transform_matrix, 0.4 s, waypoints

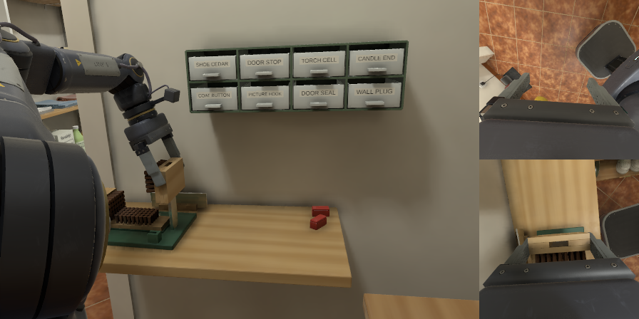R 625 -187 146, -7 -36 -93, -98 21 0, 100. L 339 250 252, 9 1 -100, -77 -63 -7, 110. Camera -137 -355 395, 96 2 -29, 1 -100 -4
right matrix: -0.192 -0.979 -0.073 0.625 -0.909 0.206 -0.362 -0.187 0.369 -0.003 -0.929 0.146; gripper: 0.100
left matrix: 0.630 -0.772 0.085 0.339 -0.775 -0.631 0.014 0.250 0.043 -0.075 -0.996 0.252; gripper: 0.110

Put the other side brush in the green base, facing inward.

right matrix: -0.193 -0.979 -0.073 0.625 -0.909 0.206 -0.363 -0.188 0.370 -0.004 -0.929 0.107; gripper: 0.085
left matrix: 0.630 -0.772 0.086 0.339 -0.775 -0.631 0.015 0.250 0.043 -0.076 -0.996 0.252
